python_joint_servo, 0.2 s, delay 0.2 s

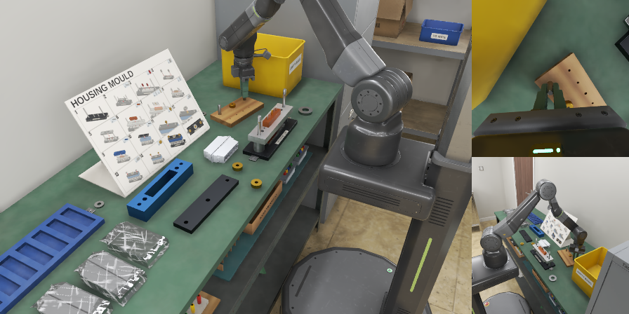R joints 17 55 76 0 49 -62, 578 -227 46, 0 0 -100, -70 71 0, 10. Torso joints 520. Base. Camera -60 1014 761, 39 -71 -59, -88 -47 -2
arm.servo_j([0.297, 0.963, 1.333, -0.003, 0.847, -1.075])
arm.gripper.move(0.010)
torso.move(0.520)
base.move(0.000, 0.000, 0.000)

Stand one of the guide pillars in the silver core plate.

arm.servo_j([0.296, 0.941, 1.337, -0.003, 0.866, -1.074])
arm.gripper.move(0.000)
